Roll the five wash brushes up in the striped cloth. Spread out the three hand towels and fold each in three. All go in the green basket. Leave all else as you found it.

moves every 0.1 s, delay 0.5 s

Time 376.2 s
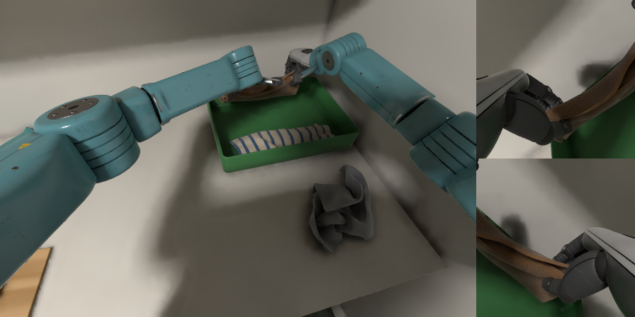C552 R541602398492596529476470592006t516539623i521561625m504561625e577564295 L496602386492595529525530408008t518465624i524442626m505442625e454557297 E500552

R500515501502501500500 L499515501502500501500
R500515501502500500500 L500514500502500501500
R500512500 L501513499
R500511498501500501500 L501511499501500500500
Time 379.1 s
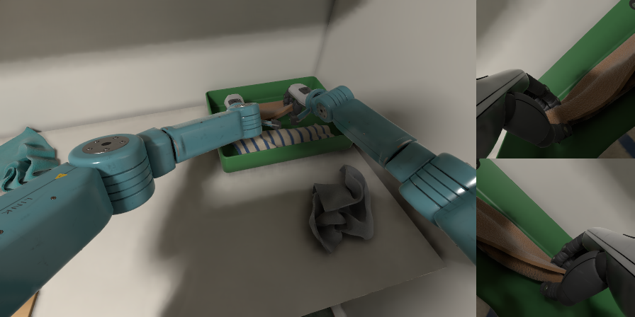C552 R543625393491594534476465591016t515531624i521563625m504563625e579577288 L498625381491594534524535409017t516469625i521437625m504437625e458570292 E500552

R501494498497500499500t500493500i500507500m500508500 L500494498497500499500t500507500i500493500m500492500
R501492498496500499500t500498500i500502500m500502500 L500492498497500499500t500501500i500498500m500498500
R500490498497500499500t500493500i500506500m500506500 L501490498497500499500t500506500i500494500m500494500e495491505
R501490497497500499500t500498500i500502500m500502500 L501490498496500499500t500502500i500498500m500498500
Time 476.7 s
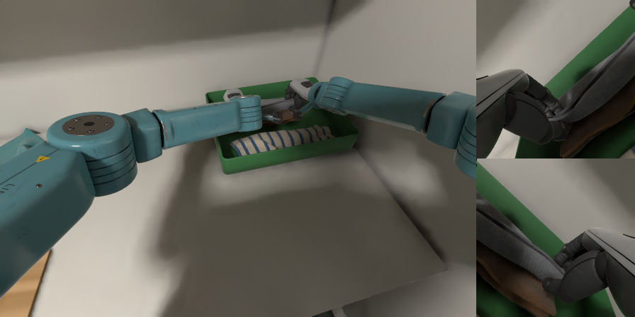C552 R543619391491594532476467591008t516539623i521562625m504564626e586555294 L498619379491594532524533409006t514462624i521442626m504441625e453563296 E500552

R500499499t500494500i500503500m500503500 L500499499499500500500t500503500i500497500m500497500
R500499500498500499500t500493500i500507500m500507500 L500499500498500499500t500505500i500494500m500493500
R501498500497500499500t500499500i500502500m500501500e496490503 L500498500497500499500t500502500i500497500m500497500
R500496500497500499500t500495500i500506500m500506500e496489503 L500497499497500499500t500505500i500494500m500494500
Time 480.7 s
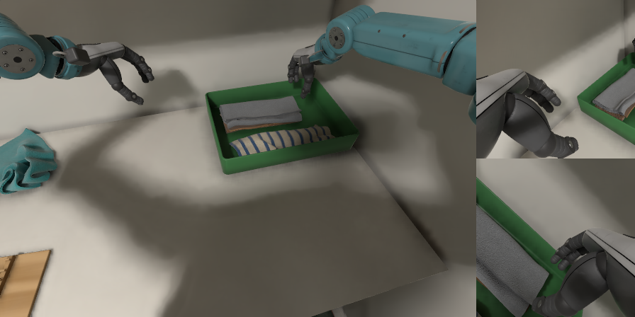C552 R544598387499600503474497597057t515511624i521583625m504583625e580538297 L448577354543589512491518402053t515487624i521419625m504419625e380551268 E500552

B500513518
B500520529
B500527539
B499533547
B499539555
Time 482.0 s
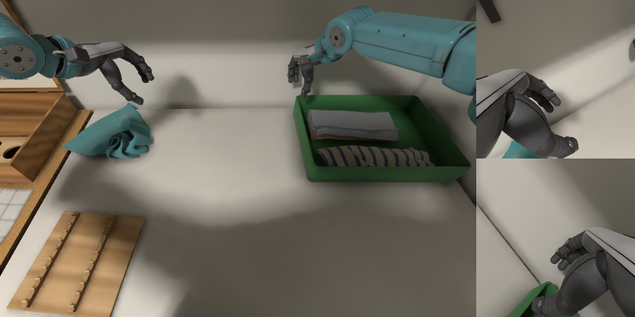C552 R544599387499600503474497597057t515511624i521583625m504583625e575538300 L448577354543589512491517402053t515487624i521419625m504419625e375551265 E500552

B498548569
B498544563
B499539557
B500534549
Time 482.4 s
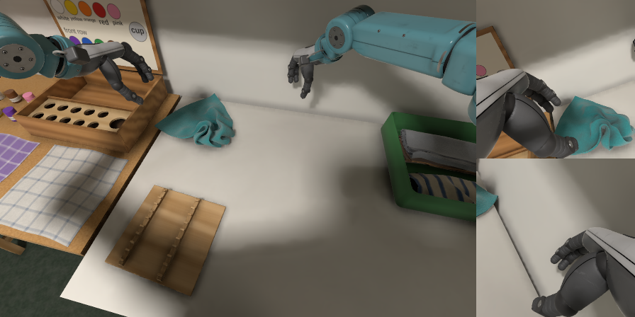C552 R544598387499600503474497597057t515511624i521583625m504583625e580538297 L448577355543589512491517402053t515487624i521419625m504419625e380551268 E500552

B500528540
B500521530
B500513520
B500506510
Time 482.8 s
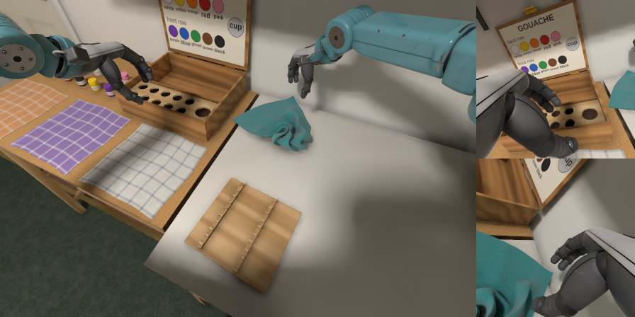C552 R544598387499600503474497597057t515511624i521583625m504583625e580538297 L448577355544589512491517402053t515487624i521419625m504419625e380551268 E500552

hold
hold
hold
hold
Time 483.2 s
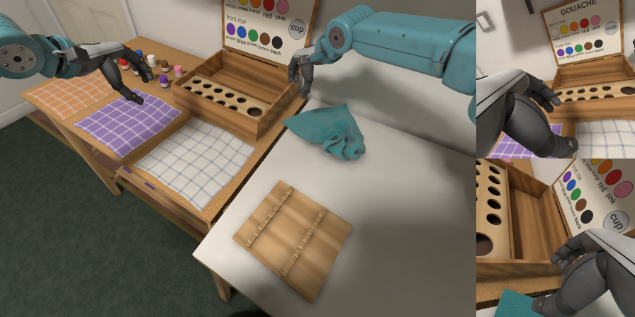C552 R544598387499600503474497597057t515511624i521583625m504583625e581538298 L448577355544589512491517402053t515487624i521419625m504419625e381551268 E500552

R502502497500505500500t500501500i500499500m500499500
R505503494500511500500t500502500i500498500m500498500
R506504493500513500500t500505500i500497500m500499500
R506506493500513500500t500502500m500498500
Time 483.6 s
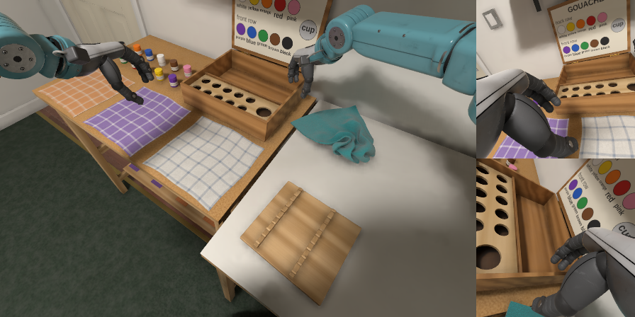C552 R544598387499600503474497597057t515511624i521583625m504583625e580538298 L448577355543589512491517402053t515487624i521419625m504419625e380551268 E500552

R505507494500513500500t500504500i500498500
R505507494500514500500t500508499i500494499m500496499
R504507495500514500500t500501500i500499500m500499500
R504508496500513500500t500505500i500496500m500498500
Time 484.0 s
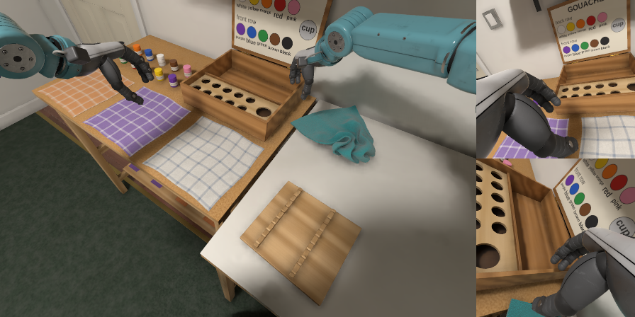C552 R545599386499600503482497598056t515511624i521582625m504582625e582536297 L448577355543589512491517402053t515487624i521419625m504419625e380551268 E500552

R504509496500513500500t500498501i500500501m500499501
R504510497500513500500t500499500i500499500m500498500e492499502
R503511497500512499500m500498500
R503511498500511499500t500501500i500499500m500498500
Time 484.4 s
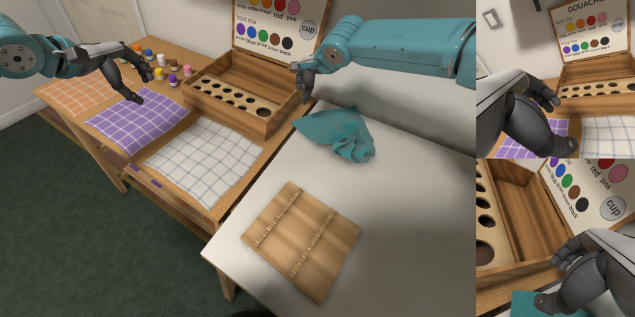C552 R547602383500600503502497600047t515517624i521578625m504579625e583534297 L448577355543589512491517402053t515487624i521419625m504419625e380551268 E500552

R504514498499511500500t500504500i500497500m500499500
R504514499500511500500t500502500i500498500m500498500
R503516499500511500500t500503500i500497500
R503516500500511500500t500507499i500495499m500497500
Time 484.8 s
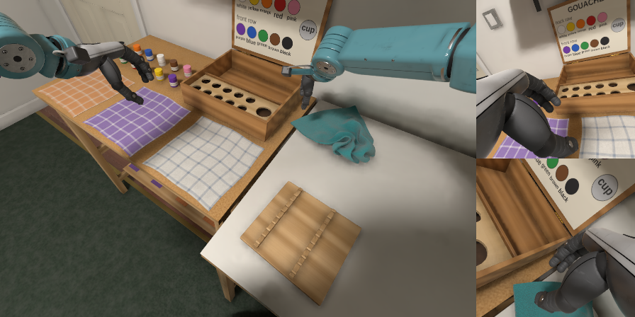C552 R549606382500600503521497598044t515518625i521576626m504577625e581534297 L448577355543589512491517402053t515487624i521419625m504419625e380551268 E500552

R502516500499511500500t500501500i500499500m500500501
R502514500500511500500m500499500
R501514500500507500500
R501513500500504500500e495515500
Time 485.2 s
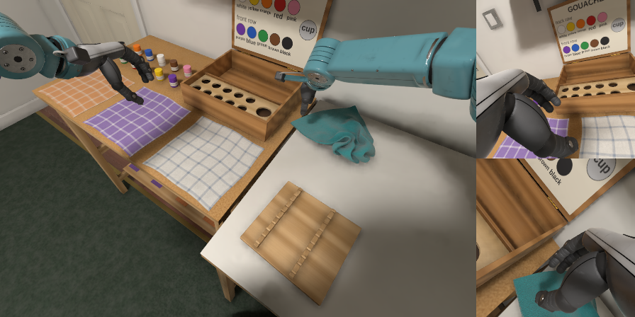C552 R550611381501600503537497593040t515520624i521574625m504576625e577537298 L448577355543589512491517402053t515487624i521419625m504419625e380551268 E500552

R500513500500503500500e496516500
R501513501e495514500
R500512501500502500500e494513500
R500511501500502500500e495511499
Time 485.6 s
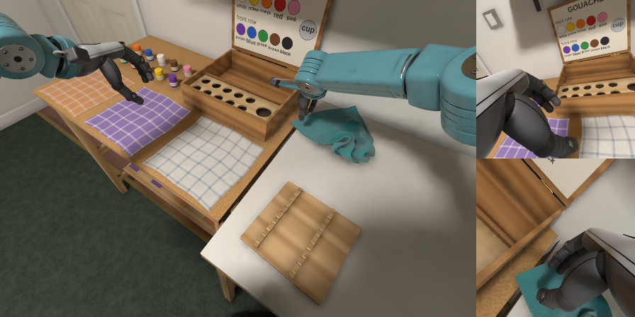C552 R552618381501600502552497585036t515522624i521572625m504574626e572542299 L448577355543589512491517402053t515487624i521419625m504419625e380551268 E500552

R500507500e497507499
hold
R500500500
hold
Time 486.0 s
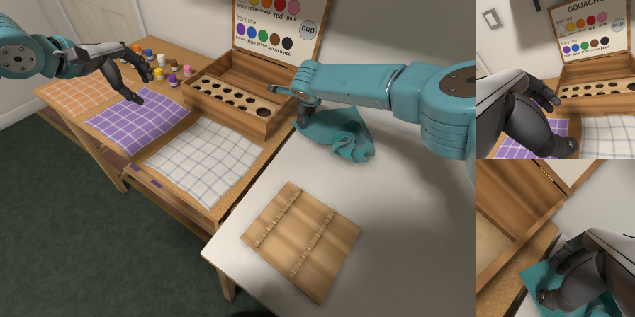C552 R552623381502600502556498583037t515521624i521572625m504573625e570548299 L448577355543589512491517402053t515487624i521419625m504419625e380551268 E500552

hold
R500504500
R500507500
R500507500
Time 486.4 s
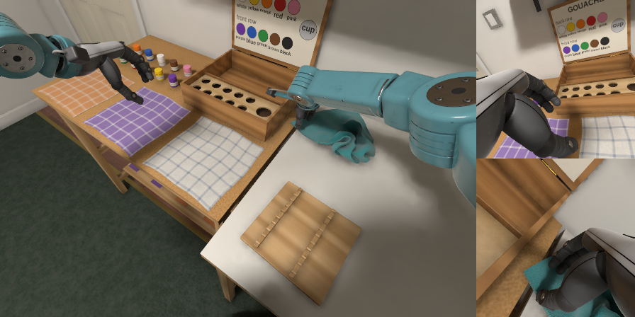C552 R552626381501600502558498582037t515521624i521572625m504573625e568551299 L448577355543589512491517402053t515487624i521419625m504419625e380551268 E500552

R500505500
hold
hold
R500503500t500501500i500499500m500498500
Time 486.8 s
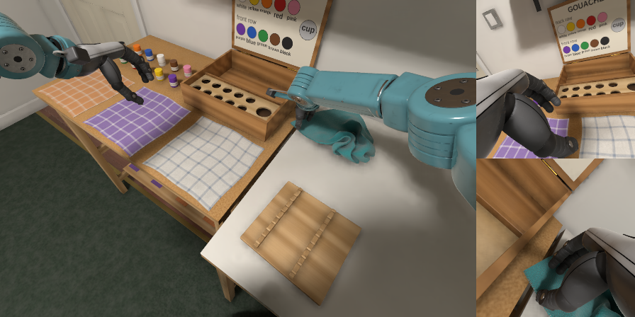C552 R552627381502600502557497582037t515521624i521572625m504573625e568552299 L448577355543589512491517402053t515487624i521419625m504419625e380551269 E500552

Rt500505499i500497500m500499500
Rt501511498i500493499m500497500
Rt501515497i500491498m500496499
Rt501514497i500490498m500495499
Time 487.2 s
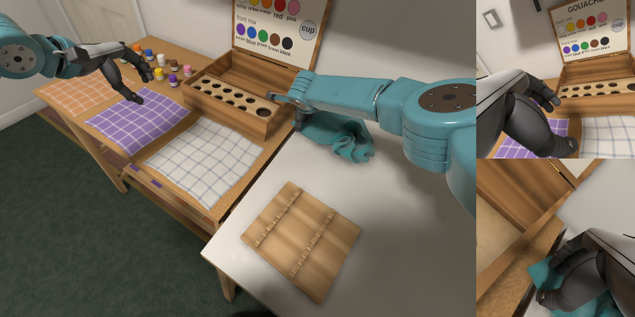C552 R552629381502600502557497582036t515521624i521572625m504573625e567554299 L448577355543589512491517402053t515487624i521419625m504419625e380551269 E500552

Rm500495499
hold
Rt500500501
Rt499499501i500499500
Rm500498501
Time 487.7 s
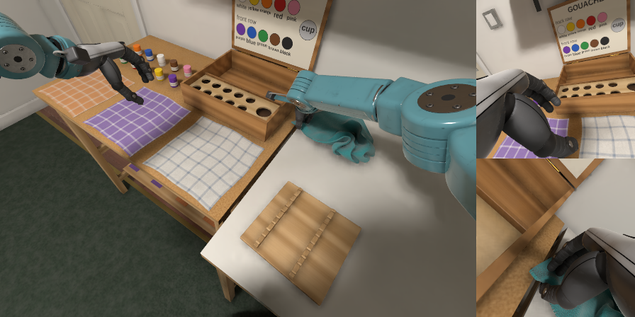C552 R552629381502600502557497582019t516533622i521565624m504569624e567554299 L448577355543589512491517402053t515487624i521419625m504419625e380551269 E500552

Rt500501500i500498500
Rt500504499i500496500m500497500
Rt500507498i499494499m500496499
Rt501509497i499492498m500495499
Rt501511496i499491497m500495498
Rt501511496i500491497m500495499
Rt501513495i500490497m500495499
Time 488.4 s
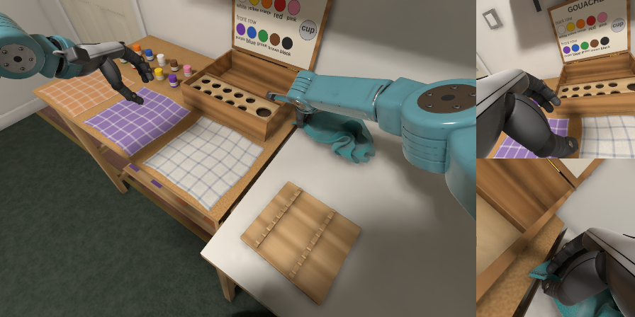C552 R552629381502600502557497582010t516537622i521561624m504564624e567554299 L448577355543589512491517402053t515487624i521419625m504419625e380551269 E500552

Rt501515494i500488496m500495499
Rt501516493i499487495m501494498
Rt501518493i499487495
hold
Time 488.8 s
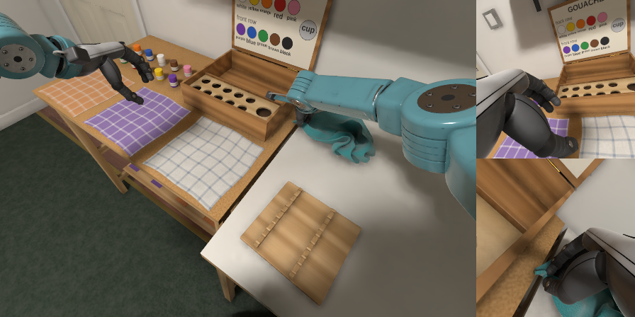C552 R552629381502600502557497582004t516540621i520558624m504561624e567554299 L448577355543589512491517402053t515487624i521419625m504419625e380551269 E500552

Ri500486495m500495498
Rm500494498
Rt501518492i499485494
Rt501519492m500494498
Ri499485494m500494497
hold
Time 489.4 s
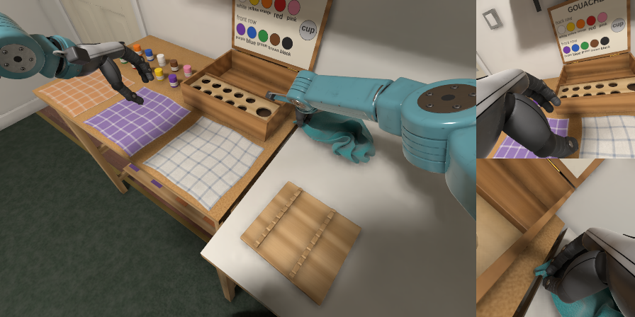C552 R552629381502600502557497582002t517541622i520558624m505558624e567554299 L448577355543589512491517402053t515487624i521419625m504419625e380551269 E500552

hold
Rm500493497
hold
Ri498485494
Rt501520491
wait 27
R501497498500500499500
R501492497501500499500
R502487497502500499500i499484493
R501484496502499499500
R501484495501499499500
R501484495501499499500
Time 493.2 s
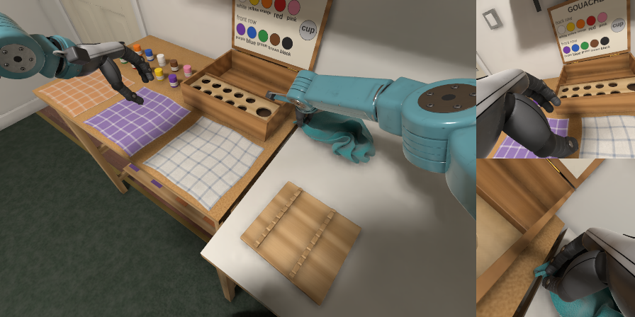C552 R552629381502600502557497582001t517541622i521557625m504557624e567554299 L448577355543589512491517402053t515487624i521419625m504419625e380551269 E500552

R501483495504498499500
R501482493506496499500
R500481491507495499500e519480496
R499480491507495498500
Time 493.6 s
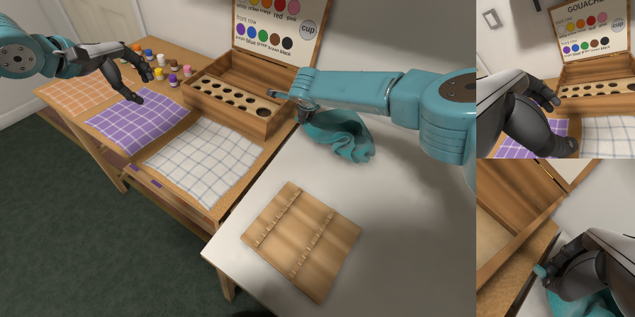C552 R552624380503600505557494582000t517541622i522557625m504556624e572549299 L448577355543589512491517402053t515487624i521419625m504419625e380551268 E500552

R499480490507495498500
R499480489507496499500
R498479487507496499500i497484494
R497477487507495499500
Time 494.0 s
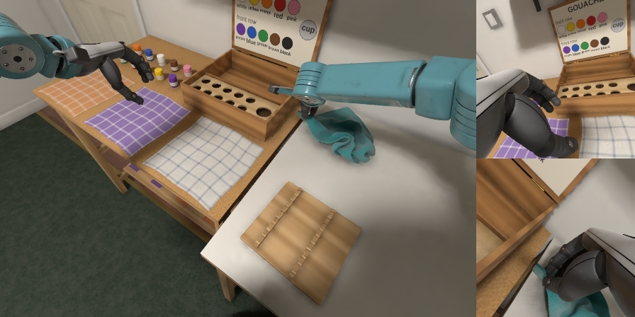C552 R553617378504599511554489584000t517541622i523557625m504557624e579543298 L448577355543589512491517402053t515487624i521419625m504419625e380551268 E500552

R497477486507495499500e515484492
R497477485506495498500t502520491m501493497e513484492
R497476484506495498500e512485492
R496476485506496499500t502521491
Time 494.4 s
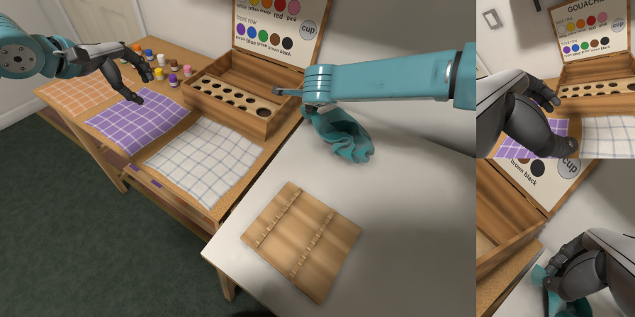C552 R552608374505597522547478585000t517542622i523557625m504557624e586536296 L448577355543589512491517402053t515487624i521419625m504419625e380551268 E500552

R498485490504498499500i499483493
hold
hold
Rm500493497
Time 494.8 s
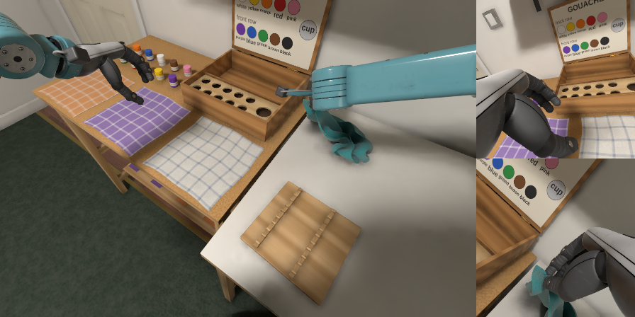C552 R551598368506594533541468586000t516541622i520557625m504556624e593529292 L448577355543589512491517402053t515487624i521419625m504419625e380551268 E500552

hold
hold
B499499498
B497495491
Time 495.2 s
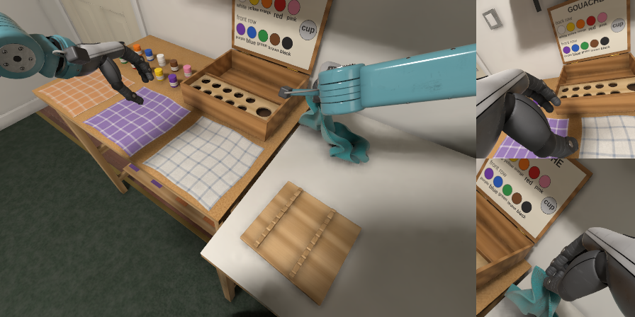C552 R550591364505592539537462585000t515542623i519557625m504556624e596526290 L448577355543589512491517402053t515487624i521419625m504419625e380551269 E500552

B493490479
B489483465
B484478453
B480473444
B477470436
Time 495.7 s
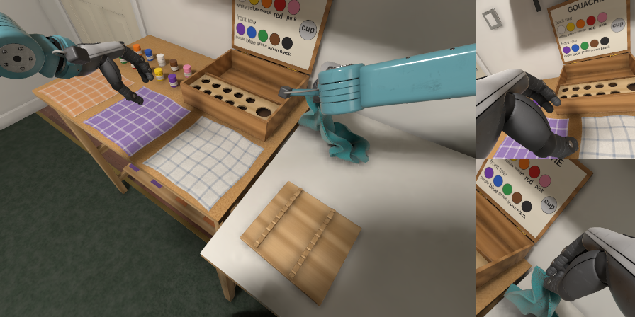C552 R550591364506592538537462585000t515542623i519557625m504556624e596526290 L448577355543589512491517402053t515487624i521419625m504419625e380551268 E500552

B476468430
B475466427
B474466427
B475467428
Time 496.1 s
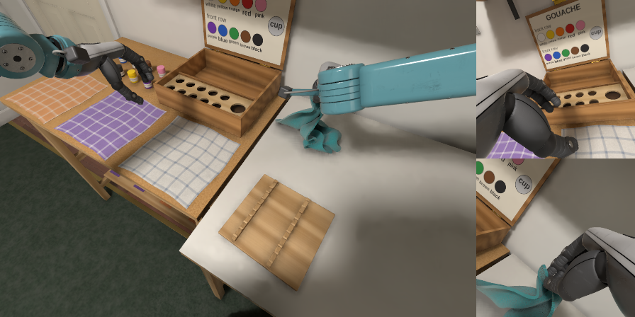C552 R550591364506592538537462585000t515542623i519557625m504556624e596526290 L448577355544589512491517402053t515487624i521419625m504419625e380551268 E500552

B476469433
B479472440
B483477449
B487482460
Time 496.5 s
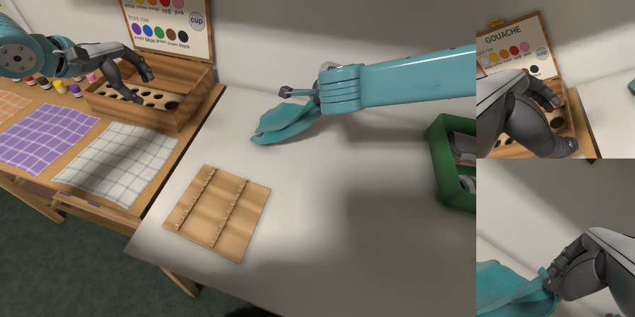C552 R550591364505592538537462585000t514541623i519557625m504556625e596526290 L448577355543589512491517402053t515487624i521419625m504419625e380551268 E500552

B491487472
B495493485
hold
hold
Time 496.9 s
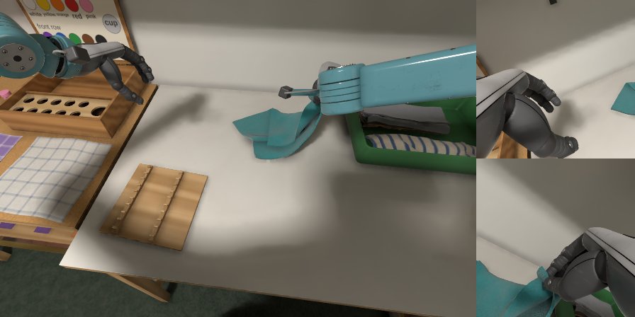C552 R550591364505592538537462585000t514541623i519557625m504556625e596526290 L448577355543589512491517402053t515487624i521419625m504419625e380551269 E500552

hold
hold
hold
hold
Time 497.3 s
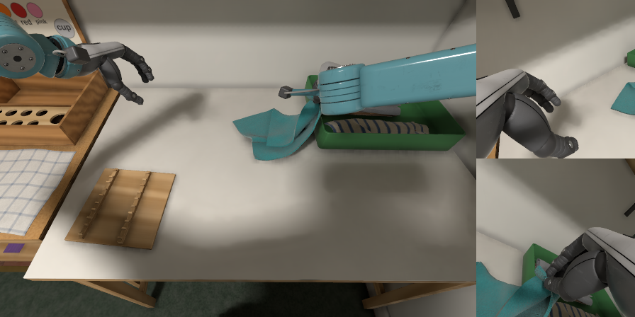C552 R550591364505592538537462585000t514541623i519557625m504556625e595526290 L448577355543589512491517402053t515487624i521419625m504419625e380551269 E500552

hold
hold
R496490501501500500500
R491481502502500501500
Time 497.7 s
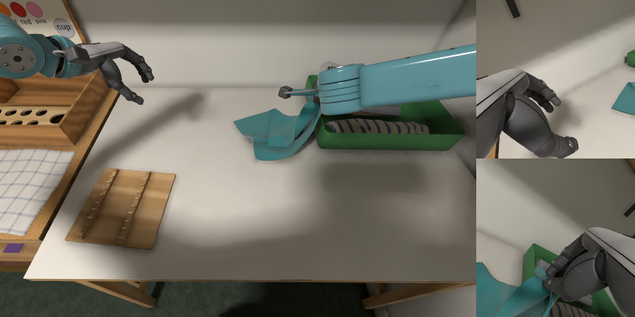C552 R550591364506592538537462585000t514541623i519557625m504556625e596526290 L448577355543589512491517402053t515487624i521419625m504419625e380551268 E500552

R489477502503500501500
R490477502503500500500
R491478502503500500500e495487499
R490478502503500501500
R490479502503500501500
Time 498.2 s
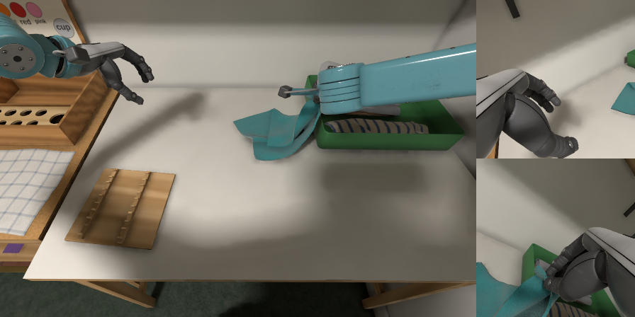C552 R549589364506592539537462585000t514541623i519557625m504556625e595525290 L448577355543589512491517402053t515487624i521419625m504419625e380551268 E500552

R490480502503500500500
R491480502503499500500
R490481502
R491481502502500501500
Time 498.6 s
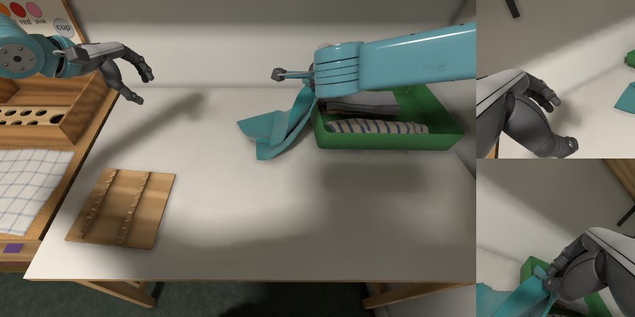C552 R545580365505590543537459583000t514541623i519557625m504556625e594521290 L448577355543589512491517402053t515487624i521419625m504419625e380551268 E500552

R491481502503500501500e493489499
R491482501
R490483501502500500500
R490483502502500500500
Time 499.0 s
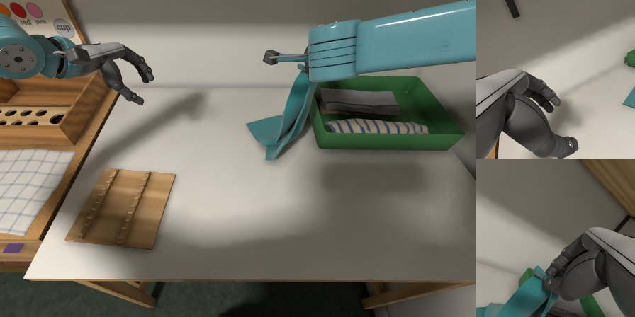C552 R541571366504588547537455582000t514541623i519557625m504556625e592518290 L448577355543589512491517402053t515487624i521419625m504419625e380551268 E500552

R491484502502500500500
R491484501503500500500
R492485501
R495491501
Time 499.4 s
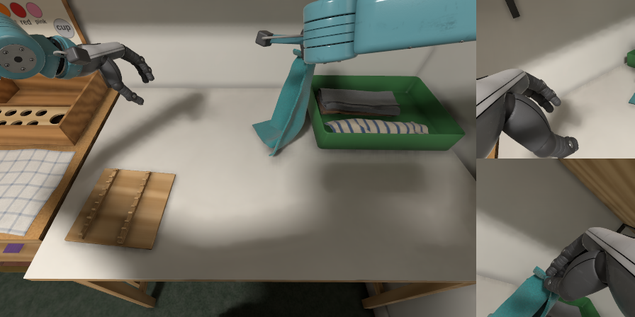C552 R537563367503587549537453580000t514542623i519557625m504556625e589514290 L448577355543589512491517402053t515487624i521419625m504419625e380551269 E500552

R498497501501500501500
hold
hold
hold
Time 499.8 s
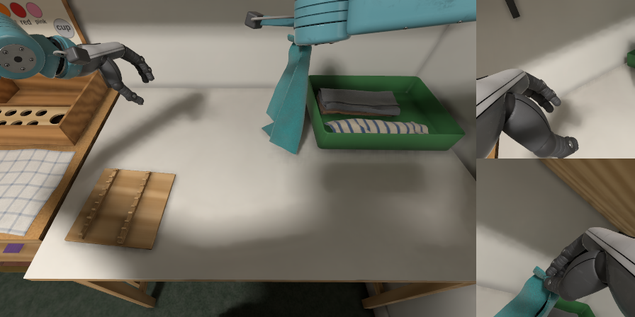C552 R533557368503586551537451579000t514542623i519557625m504556625e586512290 L448577355543589512491517402053t515487624i521419625m504419625e380551268 E500552

hold
hold
hold
hold
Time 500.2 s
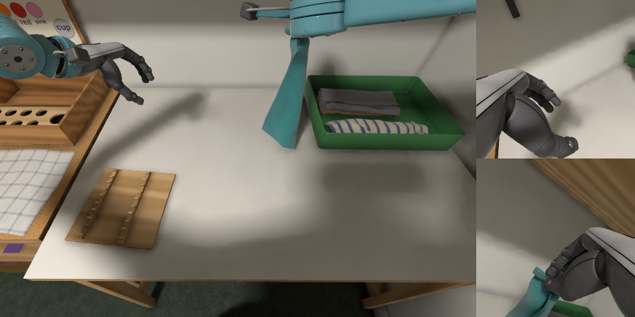C552 R531554368502585553538450578000t514542623i519557625m504556625e585511290 L448577355543589512491517402053t515487624i521419625m504419625e380551268 E500552

hold
hold
hold
hold
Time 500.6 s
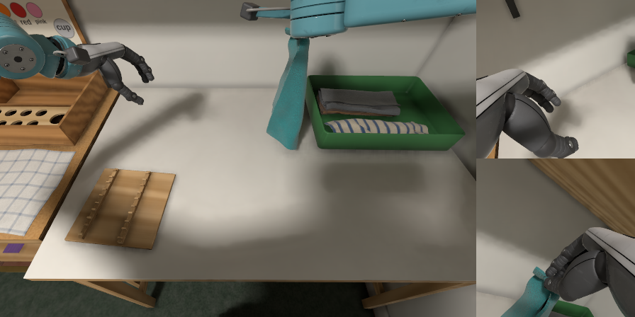C552 R531554368502585553537450578000t514542623i519557625m504556625e585511290 L448577355543589512491517402053t515487624i521419625m504419625e380551268 E500552

hold
hold
hold
hold
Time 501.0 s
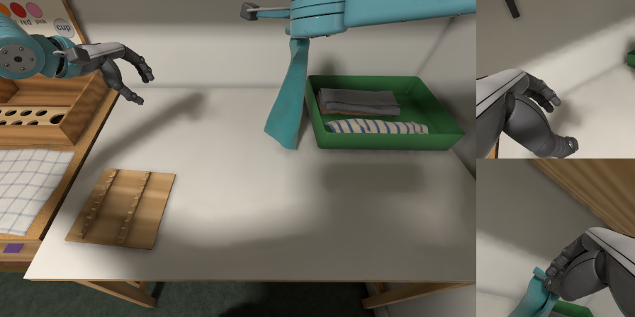C552 R531554368502585553538450578000t514542623i519557625m504556625e585511290 L448577355543589512491517402053t515487624i521419625m504419625e380551268 E500552

hold
hold
hold
hold
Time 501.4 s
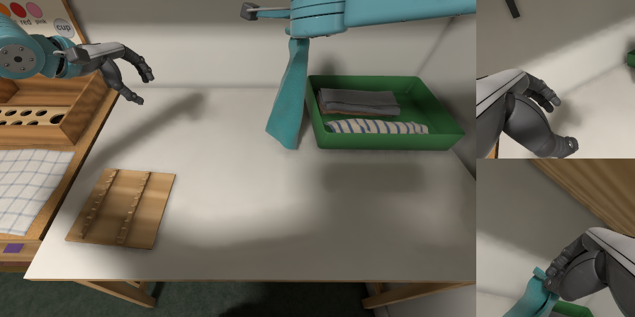C552 R531554368502585553538450578000t514542623i519557625m504556625e585511290 L448577355543589512491517402053t515487624i521419625m504419625e380551268 E500552

hold
hold
hold
hold
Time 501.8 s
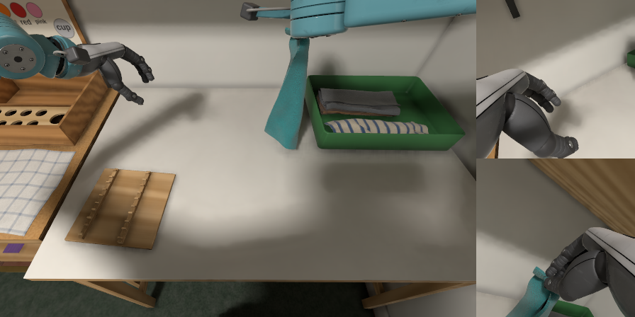C552 R531554368502585553538450578000t514542623i519557625m504556625e585511290 L448577355543589512491517402053t515487624i521419625m504419625e380551268 E500552

hold
hold
hold
hold
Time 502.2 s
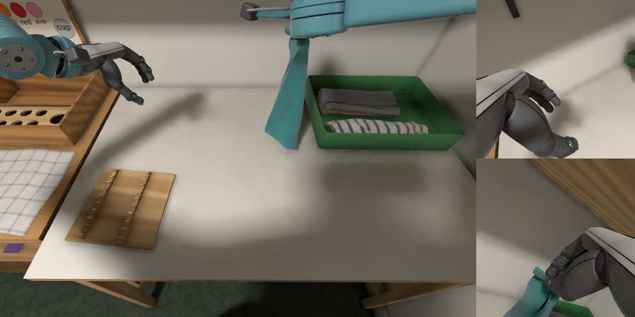C552 R531554368502585553538450578000t514542623i519557625m504556625e585511290 L448577355543589512491517402053t515487624i521419625m504419625e380551268 E500552

hold
hold
hold
hold
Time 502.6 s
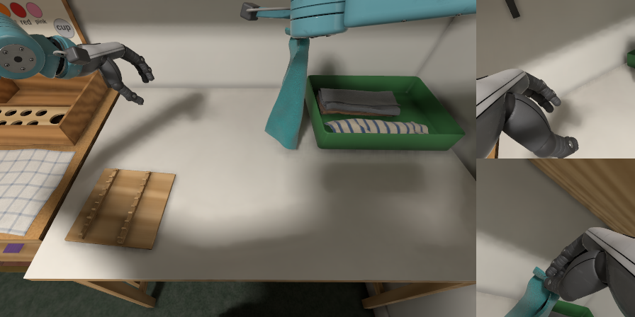C552 R531554368502585553538450578000t514542623i519557625m504556625e585511290 L448577355543589512491517402053t515487624i521419625m504419625e380551268 E500552

R500499499500495499500 L508504503499501497500
R501499498500489499500 L517508506498503493500
R502499498499487499500e519498491 L521509507497503492500
R502499499499488499500 L521509507497503492500
R501498498500488499500 L520509506497503492500
R502499498500487499500 L520509507497503492500
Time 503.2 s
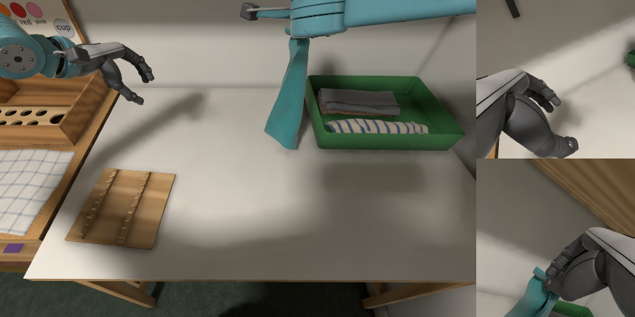C552 R531554368502585553538450578000t514542623i519557625m504556625e585511290 L448577355543589512491517402053t515487624i521419625m504419625e380551268 E500552

R502499498500487499500 L520509507497503492500
R502498499500488499500 L520509507498503492500
R501498499500488499500 L520508506498503492500
R501498498500487499500e513500491 L520508506497503492500
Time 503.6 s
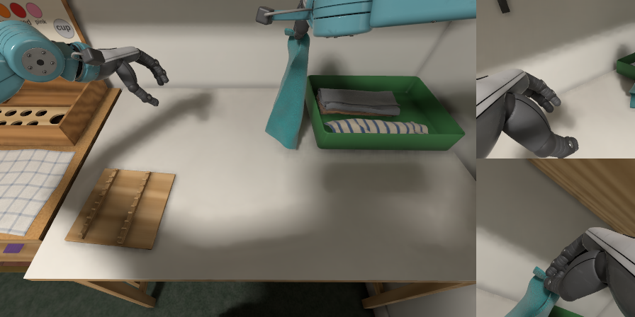C552 R531553368495585552523450583000t514542623i519557625m504556625e592511287 L457581357553585506489514402053t515487624i521419625m504419625e384554273 E500552

R502499498500487499500 L520508506497503492500
R502499498500488499500 L520509506497502492500
R502499498500488499500 L520509506496502492500t500499500i500501500m500501500
R501498498500488499500 L520508506496502493500
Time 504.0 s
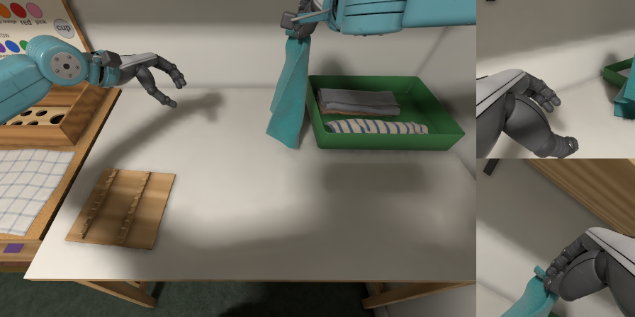C552 R532553367487585551506450586000t515542623i519557626m504556625e599513284 L466584360563578500486512402053t515487624i521419625m504419625e389559277 E500552

R502498498500488499500 L520508506496502493500
R501499498500488499500 L520508506497502493500
R501500498500488499500 L520508506497502493500
R501499499501488499500e501491494 L521508506496502493500
